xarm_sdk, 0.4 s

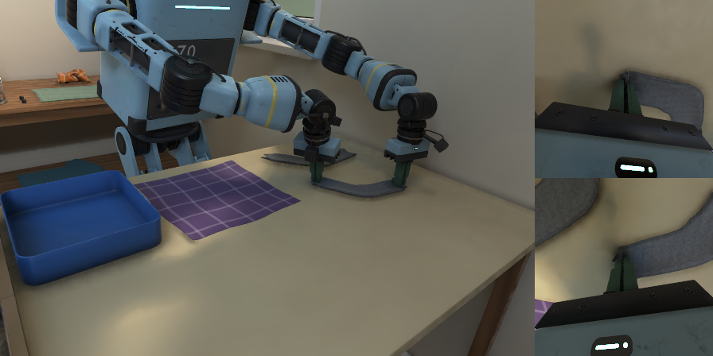R 471 123 816, -7 24 -97, 95 30 1, 3. L 631 280 814, -1 -1 -100, -29 -96 1, 4. Base. Camera 1031 -649 1246, -63 65 -42, 70 71 5
right.set_servo_cartesian([470.9, 122.8, 816.4, 179.3, -14.6, 107.9])
right.set_gripper_position(20)
left.set_servo_cartesian([631.4, 280.1, 814.5, 179.6, 0.3, -16.7])
left.set_gripper_position(28)
base.move(0.0, 0.0, 0.0)

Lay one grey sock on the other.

right.set_servo_cartesian([470.9, 123.9, 867.3, 179.5, -14.6, 107.8])
right.set_gripper_position(7)
left.set_servo_cartesian([629.7, 281.7, 864.5, 179.6, 0.4, -16.8])
left.set_gripper_position(0)
base.move(0.1, 0.0, 0.0)
